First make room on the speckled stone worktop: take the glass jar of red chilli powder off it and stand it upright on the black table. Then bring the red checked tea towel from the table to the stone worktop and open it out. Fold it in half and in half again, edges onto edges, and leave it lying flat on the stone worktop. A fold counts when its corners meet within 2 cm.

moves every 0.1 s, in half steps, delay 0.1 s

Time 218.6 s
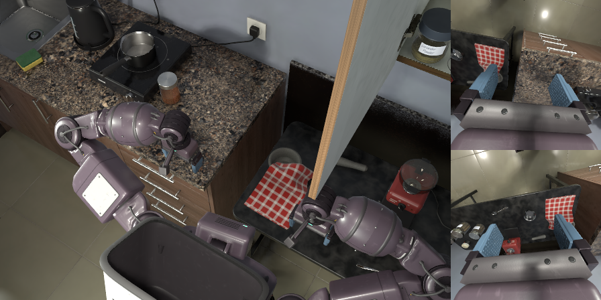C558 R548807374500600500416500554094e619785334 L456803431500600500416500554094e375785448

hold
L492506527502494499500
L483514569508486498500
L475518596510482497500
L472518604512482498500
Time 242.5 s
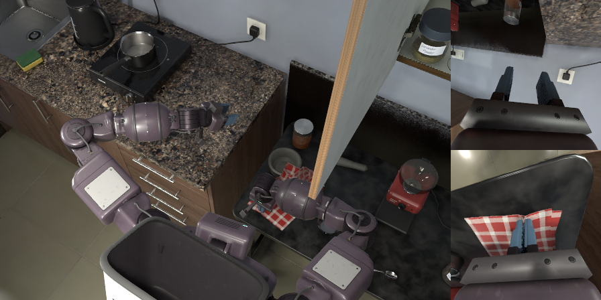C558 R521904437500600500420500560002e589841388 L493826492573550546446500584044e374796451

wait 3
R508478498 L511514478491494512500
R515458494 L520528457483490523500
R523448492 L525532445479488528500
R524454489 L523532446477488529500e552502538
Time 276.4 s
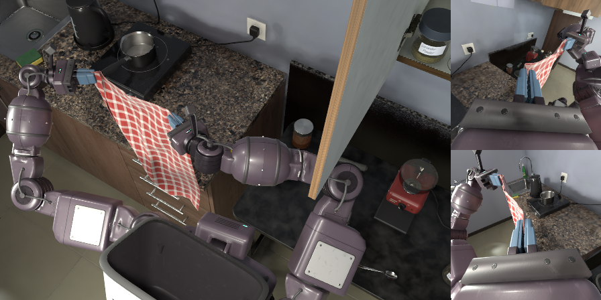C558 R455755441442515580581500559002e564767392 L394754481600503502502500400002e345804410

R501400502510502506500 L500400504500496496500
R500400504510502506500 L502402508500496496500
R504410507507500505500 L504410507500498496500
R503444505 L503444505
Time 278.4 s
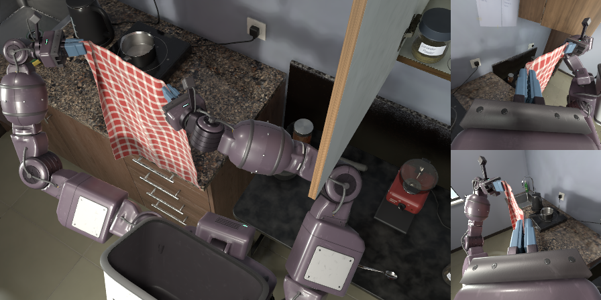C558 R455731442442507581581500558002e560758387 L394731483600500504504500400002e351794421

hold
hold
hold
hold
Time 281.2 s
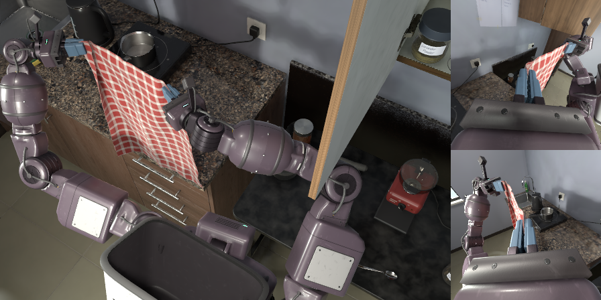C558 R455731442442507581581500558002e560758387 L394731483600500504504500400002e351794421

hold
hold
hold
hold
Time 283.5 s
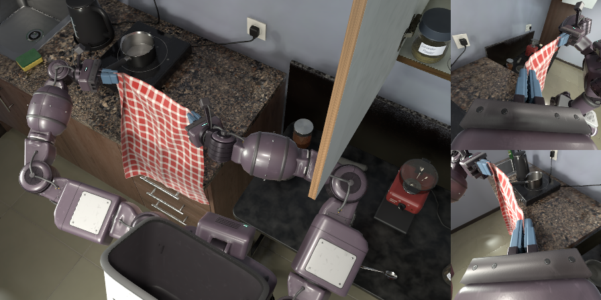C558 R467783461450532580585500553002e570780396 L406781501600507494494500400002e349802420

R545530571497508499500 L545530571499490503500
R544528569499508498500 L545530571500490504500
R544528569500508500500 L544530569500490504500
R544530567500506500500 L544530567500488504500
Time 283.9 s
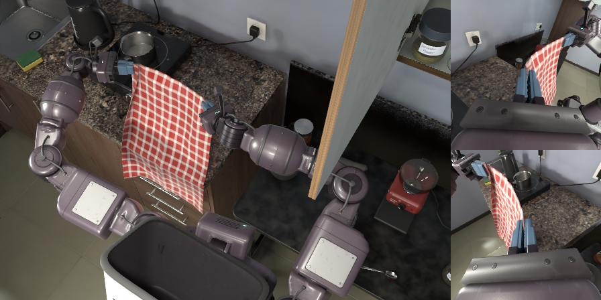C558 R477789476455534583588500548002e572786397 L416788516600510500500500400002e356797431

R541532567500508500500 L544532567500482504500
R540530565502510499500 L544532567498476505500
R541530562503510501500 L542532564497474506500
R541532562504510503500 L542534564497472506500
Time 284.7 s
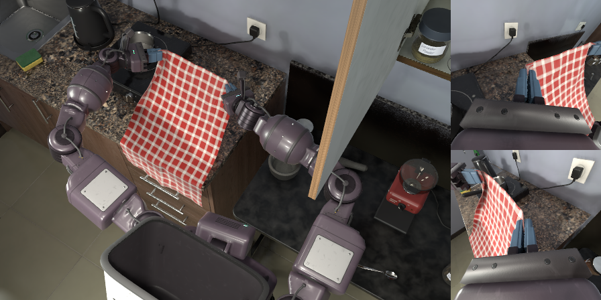C558 R495803504466531589593500536002e570798402 L434802544592520535536499407002e368793444

R540534560503510501500 L541536562497470506500e537490530
R538534561504510503500 L541534562497470506500e540486531
R540532560505510502500 L540530560498472508500
R537530555503510501500 L535532556498474508500
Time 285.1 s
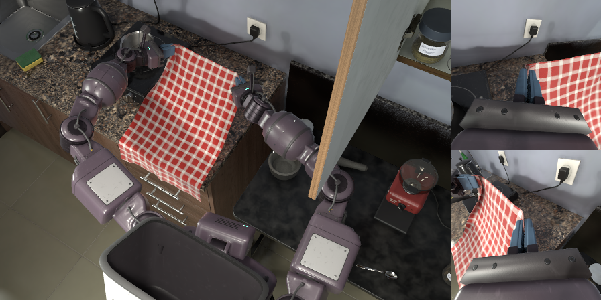C558 R503811517472528592596500530002e566803404 L443810557581526552554499416002e376791451

R524520535 L523522538498482505500
R507506512502504499500
R499496498502502499500
L498498496
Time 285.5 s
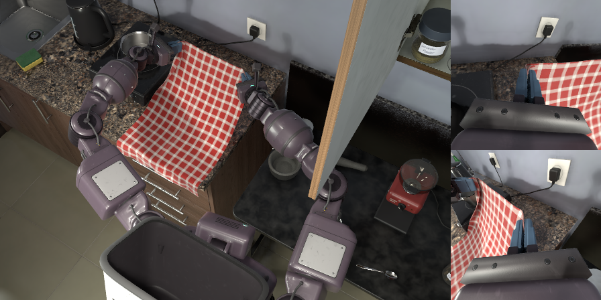C558 R506813521475527593596500527002e563805405 L446812562576528558561500421002e380791454

hold
L501504502
hold
R499494498 L499494498
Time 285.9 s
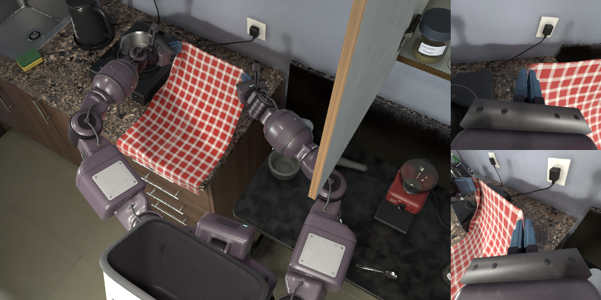C558 R506813521474528593596500527002e563805405 L446813562576528558561500420002e380791454

R500496500 L497496499
hold
hold
R499498498
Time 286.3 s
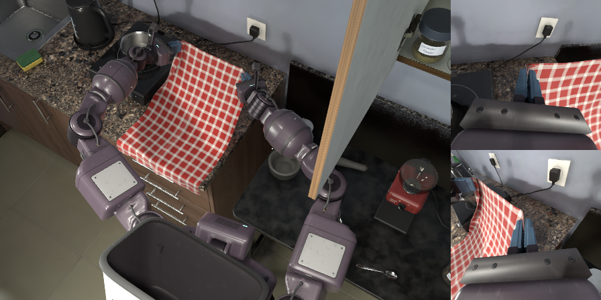C558 R506813521474528593596500527002e563805406 L445812562576528558561500420002e380791454

hold
hold
hold
hold
R502512504498500501500e506514506 L504512503e497516504
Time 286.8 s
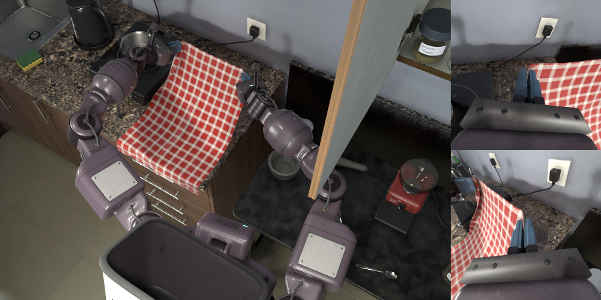C558 R506813521474528593596500527002e563805405 L445812562576528558561500420002e380791454

R503536505e515534515 L505536504498500501500e494544510
R505560509496500502500e528556521 L505562509496500502500e487572514
R505564509e532564526 L503566510e483580511
R503554501499502503500e533562523 L499554503500500500500e485570506
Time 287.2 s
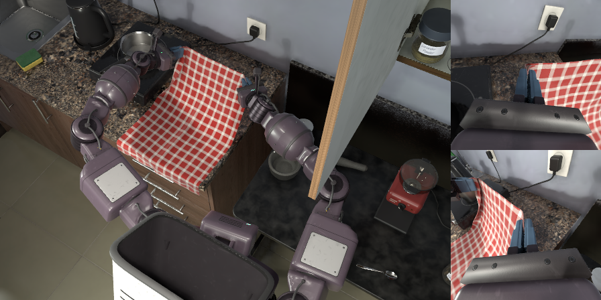C558 R507825523474530592596502527002e568816410 L447825564576530557561499420002e378804456

R500538496e528552521 L498534496e488552502
R498534496502500499500e525548521 L498528496e491544500
R500534500e523550522 L499532498e493540499
R500534500e523550522 L502532499502500499500e495536498
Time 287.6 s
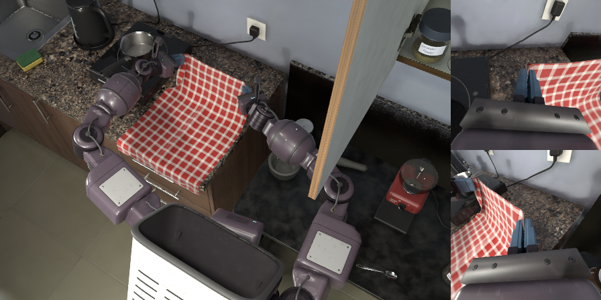C558 R507834522474529592596502527002e574827414 L446834563576530557561499420002e376814457

R498522496502500499500e521546518 L500520496e495528496
R496510493504500498500e519538517 L496510493504500498500e498516492
R494498494504500498500e511522512 L497496495504500498500e500504491
R498492496 L501494497
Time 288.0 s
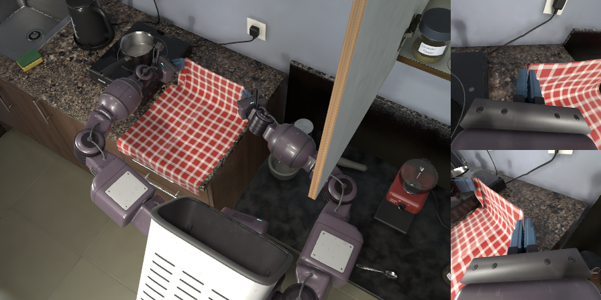C558 R506837522474528592596501527002e578835418 L446837562576528558561500420002e375818456

L498490496
hold
hold
L503510505500500500500
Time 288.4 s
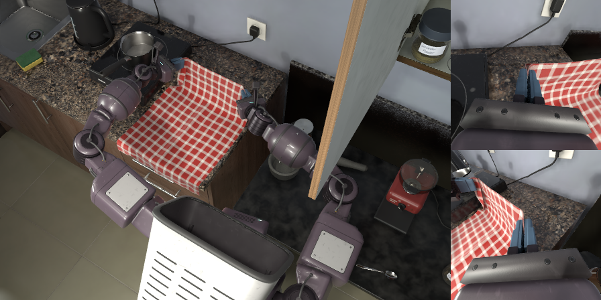C558 R506836521474528593596500527002e578835418 L445835562576528558560500420002e375818455

hold
L499498498
hold
hold
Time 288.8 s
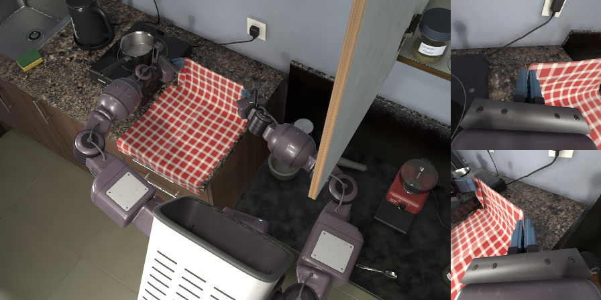C558 R506836521474528593596500527002e578835418 L446835562577527558560500420002e375818455

hold
hold
hold
hold
R512502518500502500500 L512502518496494502500
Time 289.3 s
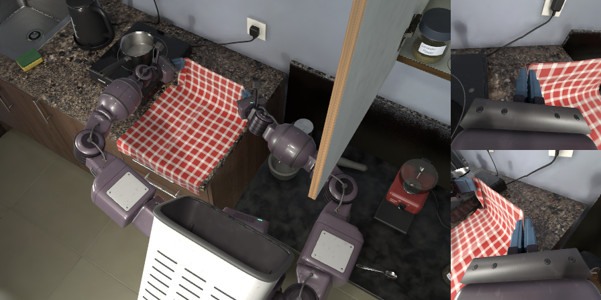C558 R506836521474528593596500527002e578835418 L446835562577527558560500420002e375818455

R524504535500506500500 L525504537496488505500
R528506544500506500500 L528508546494486506500
R526506543500504500500 L524506544494486506500
R526502540500504500500 L522502540496486505500
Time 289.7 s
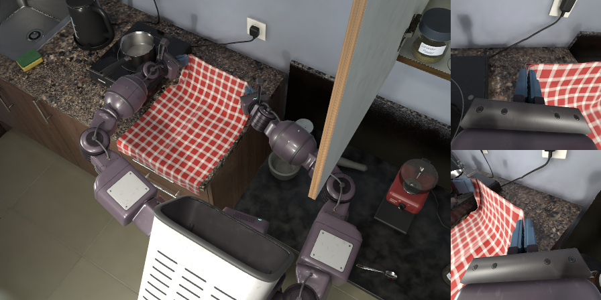C558 R511837529477528593597500524002e574835419 L450837569571532562566499425002e380826463

R531502545500506500500 L527502545497484506500
R535504552500508500500 L530506552495484507500
R535506556500508500500 L531508556492482507500
R536506553500508500500 L531506556492480507500
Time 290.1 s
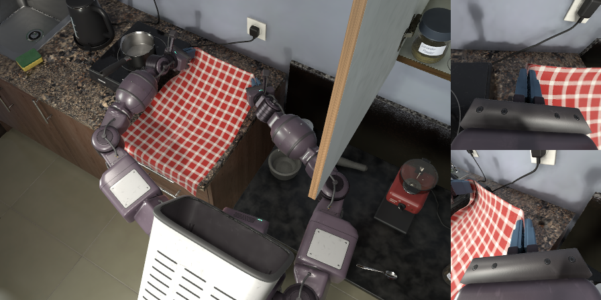C558 R518838539481528594598500520002e568834421 L456837579563538568574499432002e390835473

R531510545499506498500 L528510546491484509500
R524520532495504498500 L521520534490488510500
R513530520492502498500 L511530519488490511500
R507538508490502499500 L504536507484494513500
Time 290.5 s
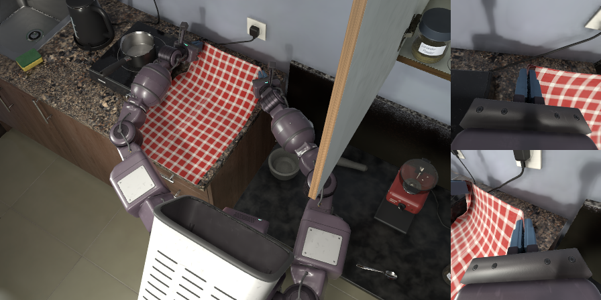C558 R524841547484531594599500517002e560834424 L462841588553547571580499440002e401838479

R503542501487502498500 L501540502484496513500
R503544501487502498500 L500542500484496513500
R501544502487500498500 L500542500482496512500
R501544502487500498500 L500540500482498512500
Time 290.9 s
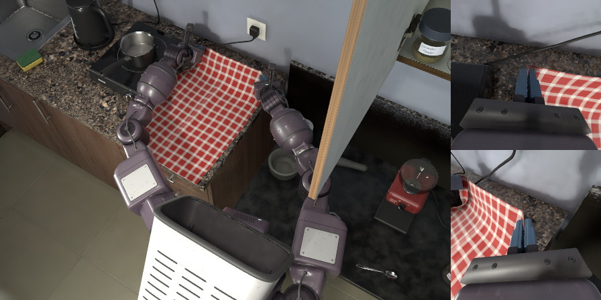C558 R524850548485539591599500516002e557838424 L462849589546560566582500443002e406839481

R502530499490500499500 L500530500489498508500
R499512498 L500512500496498505500
hold
hold
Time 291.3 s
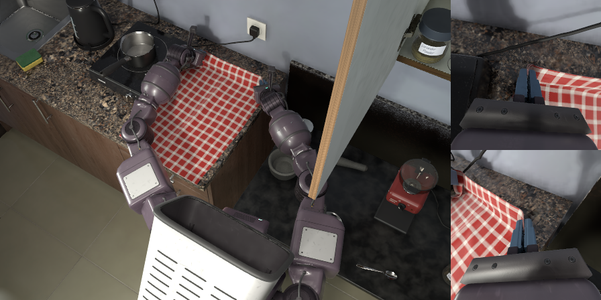C558 R524855548485544589599500517002e556839424 L463854589542567562583500444002e408840482

hold
hold
R501500502 L500500500
R501502502
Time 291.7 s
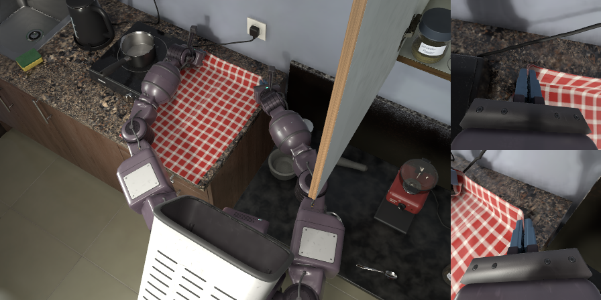C558 R524855548485544589599500517002e555839425 L463854589542567561583500444002e408840482

hold
hold
hold
hold
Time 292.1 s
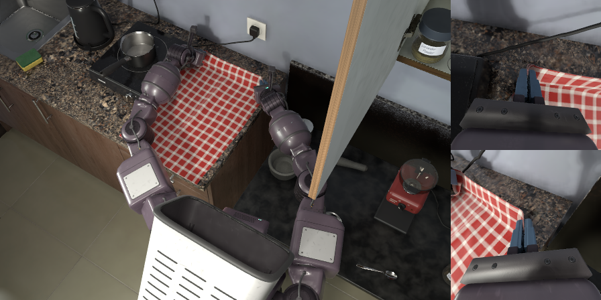C558 R524855548485544589599500517002e555839425 L463854588542567562583500444002e408840482

hold
Re500490500
hold
Re500484500
R502506504 L502504504502498499500
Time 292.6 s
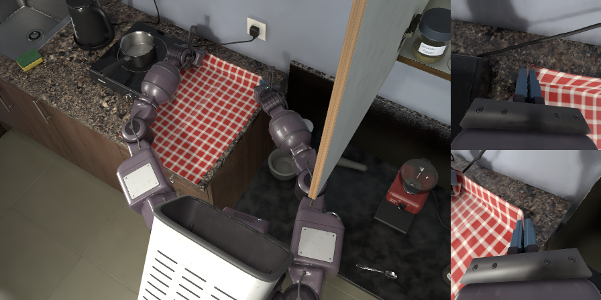C558 R524855548485544589599500517002e555837424 L463854588542567562583500444002e408840482

R505510509503502501500 L507512512505492497500
R504512511505502502500 L509516516505488497500
Re494494501 L506510511504492498500
R501502502e496482500
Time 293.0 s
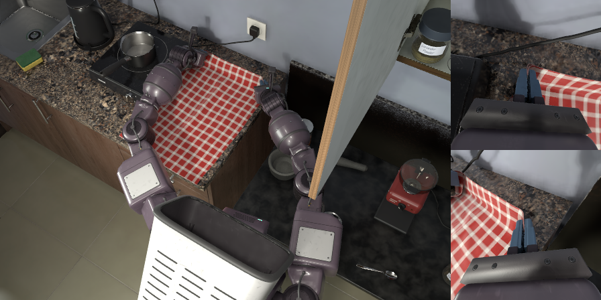C558 R525858550485542590599500516002e553838425 L464856591539565565586500448002e409841483

Re497480499
R502500499500500500500e496484500 L500500500
R503502501500500500533e496484500 L501504502500498500538
R503504505502500499500e491492500 L501508506502496499500
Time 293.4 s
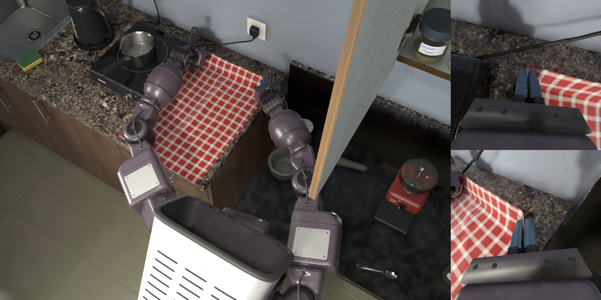C558 R525857550485541590599500516002e553834425 L464856591539564566586500449002e409841483

R503508510504500500500e485508501 L505512513505490497500
R504510511e483514502 L508516514505490497500
R504508507503500501500
R500498500
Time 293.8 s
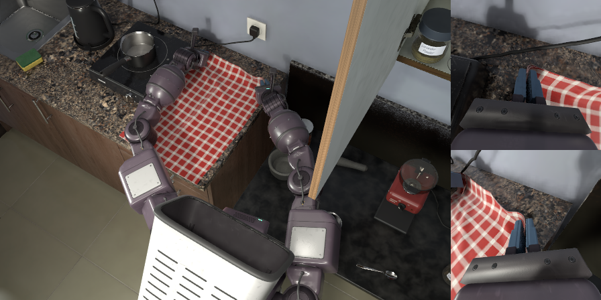C558 R526859552485540591599500516020e550835425 L465859593537562570588500453020e410843483

hold
L501502502
hold
R501490493 L497488495
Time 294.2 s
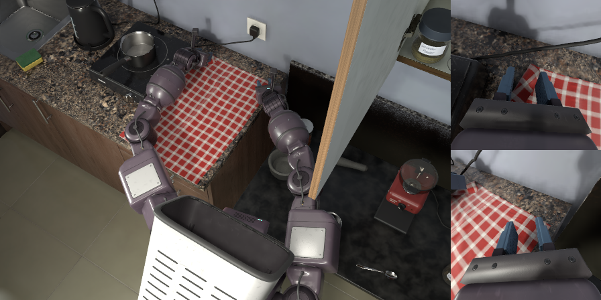C558 R526859552485539591599500516035e550835425 L465859593537562570588500453040e411843483

R503476480 L490470485
R507462471 L484456479
R508460464 L484450475
R508458461 L483448473
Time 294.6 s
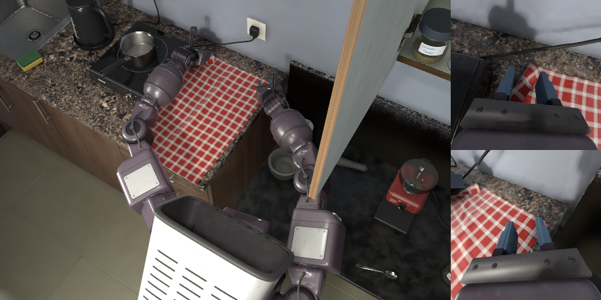C558 R527853547485539591599500516035e559825422 L463852590537561570589500453040e406839481

R508456459 L480444472
R504464470e528456480 L484458479
R500484487 L493482490
hold
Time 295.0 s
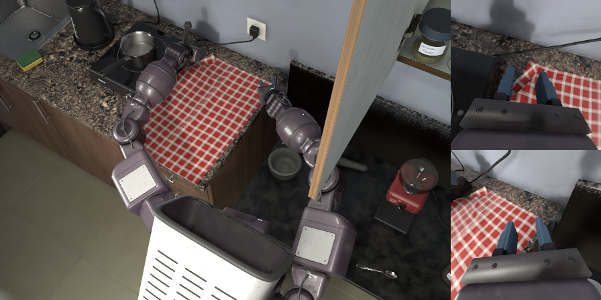C558 R528845540485538591599500516035e566816419 L459842585537561570588500453040e401835479

hold
hold
hold
L500500500500498500500
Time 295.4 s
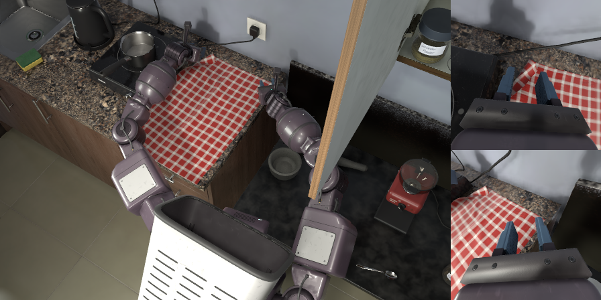C558 R528845540485539591599500516035e566816419 L459842585537561570588500453040e401835479

R500500500
hold
hold
hold
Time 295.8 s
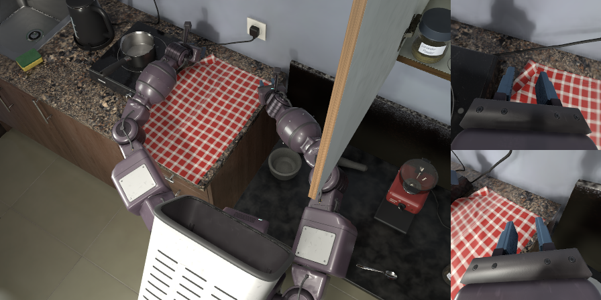C558 R528845540485539591599500516035e566815418 L459842585536562570589500454040e401835479

hold
L524518489500498500520
L548532476
L561540469500496500500
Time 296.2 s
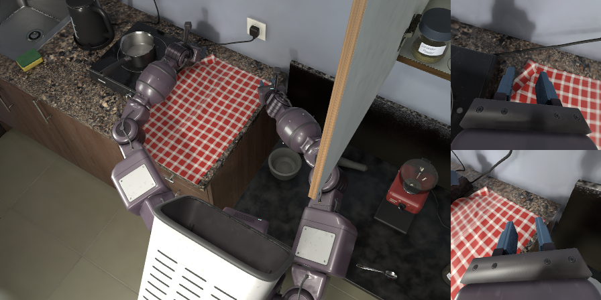C558 R528845540485539591599500516035e566815418 L463844583536561570589500455040e401836479

R501500502 L557542471500494500500
L554542473500496500500
L548542476500496500500
L534546486
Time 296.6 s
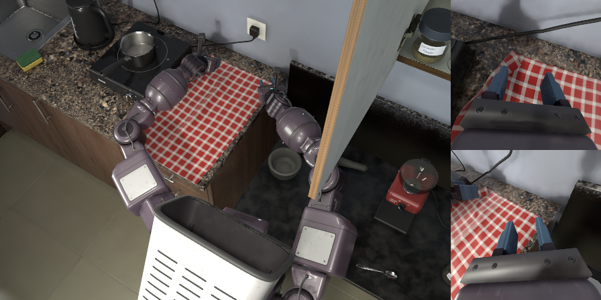C558 R528845540485539591599500516035e566816419 L475853577533561572591500458060e403839480

L518544499
L500534516
L490520528499498498500
L482510535
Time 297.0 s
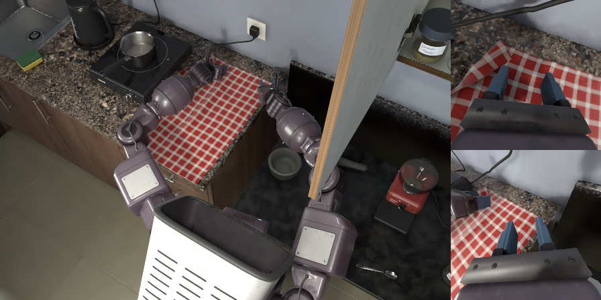C558 R528845540485539591599500516035e566816418 L477861578533561572591500459060e405842481

L476504540500496500500
L476500543
L477498542502496499500
L477498542502494499500
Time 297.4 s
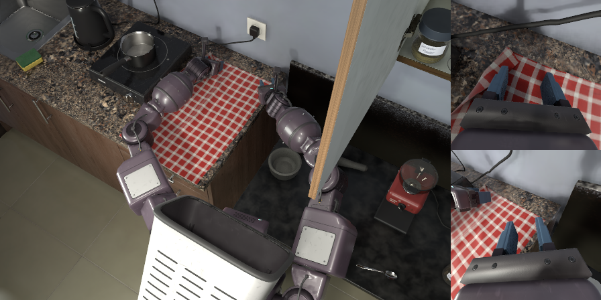C558 R528845540485539591599500516035e566816419 L473862587531561573592499461060e409844483

L476500540
L478498539503496501500
L478492535503496501500
L483474514498498501500
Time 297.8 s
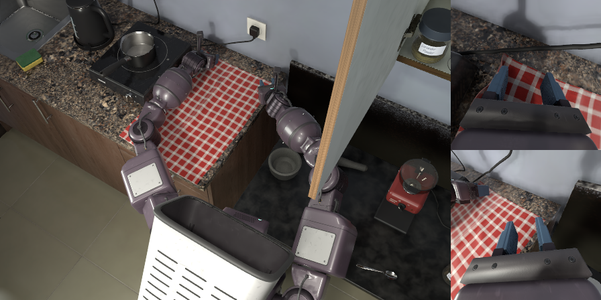C558 R528845540485539591599500516035e566816419 L468862596529560574593500464060e416845485

L485454494495498503500
L488440482495498503500
L491440480494500501500
L495466487
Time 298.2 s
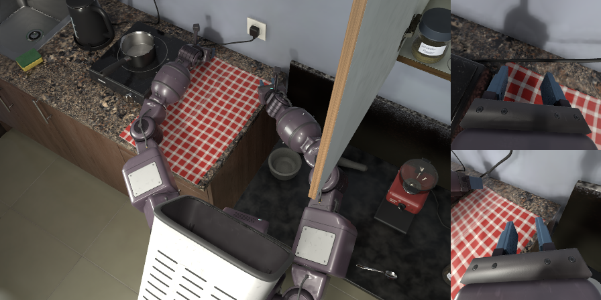C558 R528845540485539591599500516035e566816418 L465852594527563573594500465060e415840484

L498488496498500501500
hold
hold
hold
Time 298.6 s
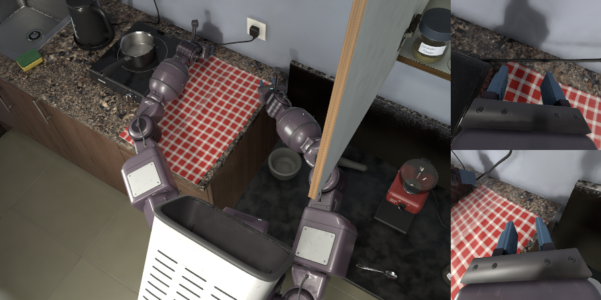C558 R528845540485539591599500516035e566816419 L465849593527564571594500465060e414839484

hold
L500502500
hold
hold
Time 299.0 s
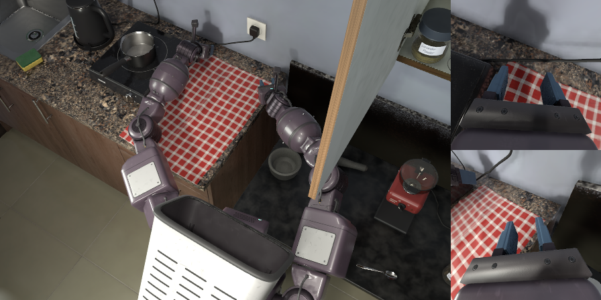C558 R528845540485539591599500516035e566816419 L465849593527564572594500465060e414839484

hold
R492496489494510510535 L495492491498510505510
R484492479487520518500e501490497 L487486480497520511500
R480488472485524522500e504494498 L481478474496524514500
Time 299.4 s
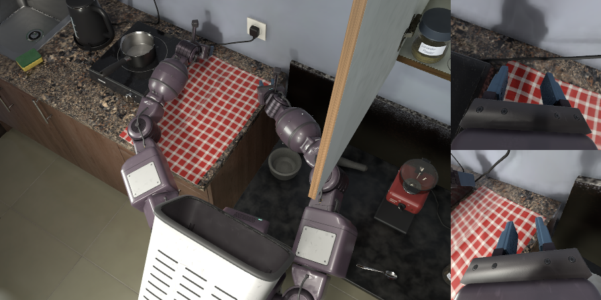C558 R526844538489542590599507509035e566814418 L463848591530566569591503458060e412838484

R483492473485526522500e502498499 L484480475496524514500
R482496476486526524500 L488484477496524514500
R478494476486524524500e500504500 L485486476496524514500
R479492475485524522500 L482484476496524514500
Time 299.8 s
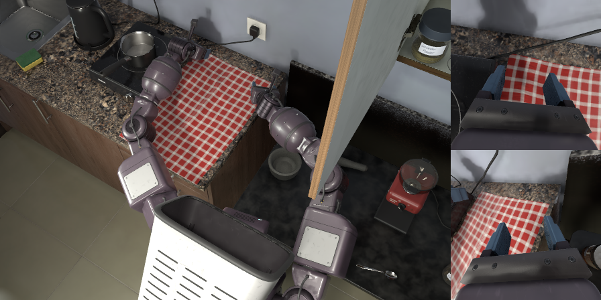C558 R522842532497550586596525489070e566814418 L460844586534571561581510443070e409836482

R483496477485524522500 L484488475496524514500
R481498481486524524500 L486496478493524513500
R481500483485524522500 L483496477493522513500
R481502483485524522500 L487498475496522514500
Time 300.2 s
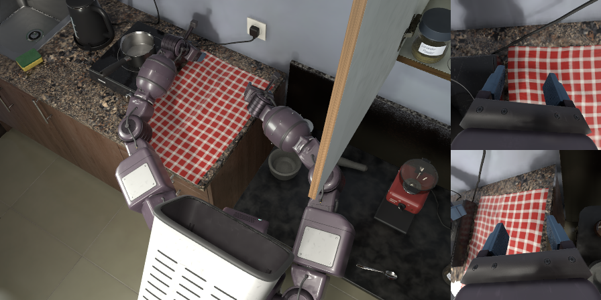C558 R518842528503560580587538468070e563813419 L456842581537577552568515429070e406834481

R480502484486524521500 L485500476496524514500e486486492
R482504487486524521500 L486504478496524514500e490488494
R482506487486524524500 L486504478496524514500
R481506485486524524500 L487508475496524514500
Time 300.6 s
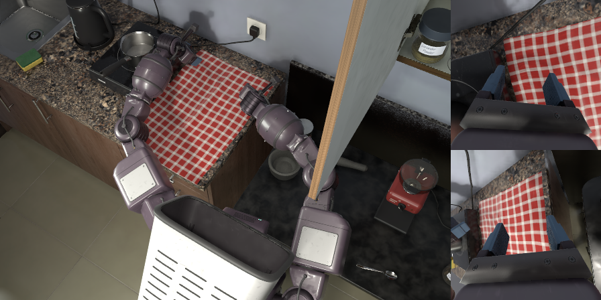C558 R514842525506569573572547449070e559813419 L453842576537582543553520417070e404832480

R482508487485524522500 L485508476496524514500
R480508488485524522500 L486506478494522515500
R480506488486524521500 L483504477494522515500
R481506485486524521500 L485504476495524512500
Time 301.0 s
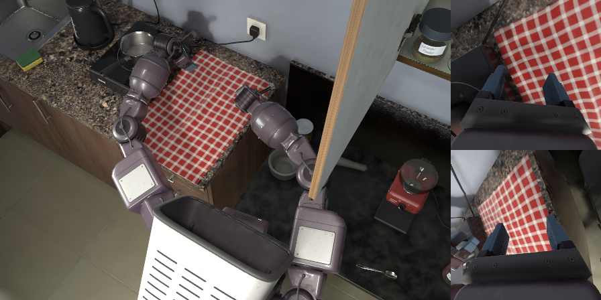C558 R510844522506577563553551432070e554814421 L450844571535587534535522409070e402831479

R482506487486524524500 L485506476495524512500
R480506488486524524500 L486508478496524514500
R479506486485524522500 L486508478496524514500
R479504486485524522500 L483506477496524514500
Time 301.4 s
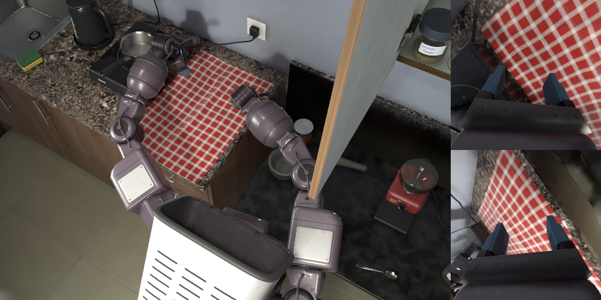C558 R505845519503584554530550419070e549816422 L447845566532591525516521404070e400831478

R479504486485524522500 L485504476496522514500
R482506487486524521500 L485506476496522514500
R479506486487524523500e488500502 L483506477494524515500
R479504486486524524500e487498500 L484506479494524515500
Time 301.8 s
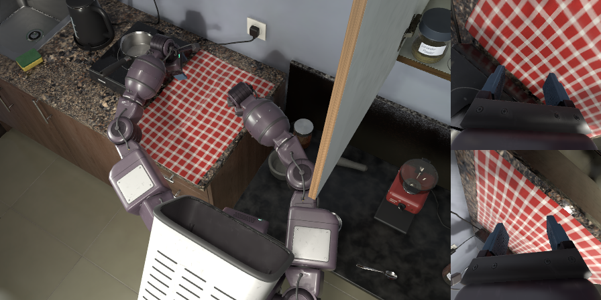C558 R501846516497590544506545411070e546817422 L443846561526595517497519402070e399830477

R480504488485524522500e485496497 L486506478496524514500
R479506486485524522500e486494499 L483506477496524514500
R477506487486524521500 L483508477496522514500
R480506488487524523500e494498501 L484508479496522514500
